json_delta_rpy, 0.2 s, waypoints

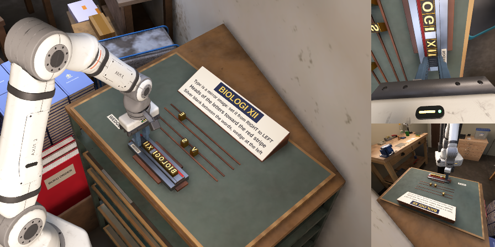R 486 -74 56, 1 0 -100, -92 40 -1, 19. Camera -234 -567 1092, 60 29 -75, 44 -90 0

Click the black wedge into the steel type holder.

{"arm": {"position": {"x": -0.4, "y": -0.2, "z": -15.9}, "rotation": {"roll": 0.0, "pitch": 0.3, "yaw": 0.0}, "grip": 0.00}}
